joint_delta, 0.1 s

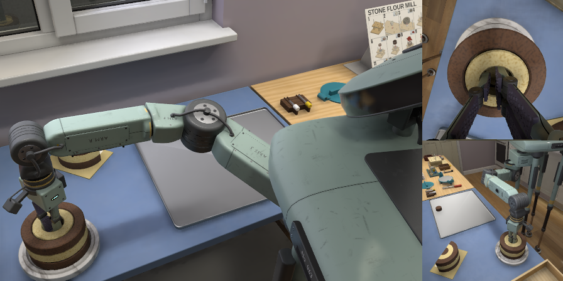R joints -40 107 -93 65 -73 94 -28, 408 602 101, 1 0 -100, 73 68 0, 9. Torso joints 567. Base. Camera -283 361 872, 77 -14 -62, -16 -99 2

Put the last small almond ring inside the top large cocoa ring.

R500496498503497495501496 B500500500
